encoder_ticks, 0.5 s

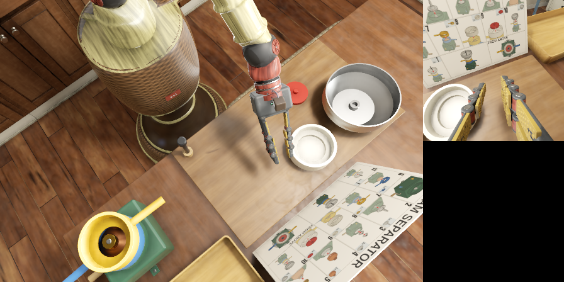R joints -27 1 56 95 -102 31 -44, 611 129 143, 68 -21 -70, -28 -96 1, 30. Torso joints 190. Camera 764 -96 939, -34 10 -94, 54 83 -11
1741,2057,2683,3125,891,2398,1549,30,190

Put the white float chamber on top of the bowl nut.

1703,2107,2719,3052,840,2389,1590,30,191
